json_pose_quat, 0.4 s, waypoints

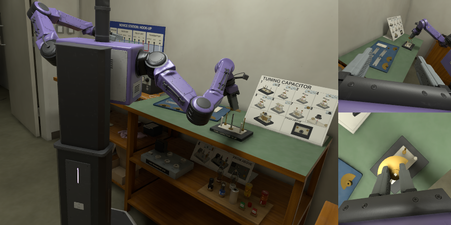R 265 -609 146, 19 -37 -91, -90 -44 -1, 23. L 531 133 394, -3 -98 -19, -100 3 0, 94. Base. Camera -1029 -520 511, 93 17 -32, 21 -97 9
{"right": {"position": [0.265, -0.609, 0.146], "rotation": [0.111, 0.828, -0.518, 0.183], "gripper": 0.023}, "left": {"position": [0.531, 0.133, 0.394], "rotation": [0.458, 0.534, -0.555, 0.444], "gripper": 0.094}, "base": [0.000, 0.000, 0.000]}

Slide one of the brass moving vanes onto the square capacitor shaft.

{"right": {"position": [0.257, -0.619, 0.136], "rotation": [0.112, 0.824, -0.524, 0.183], "gripper": 0.000}}
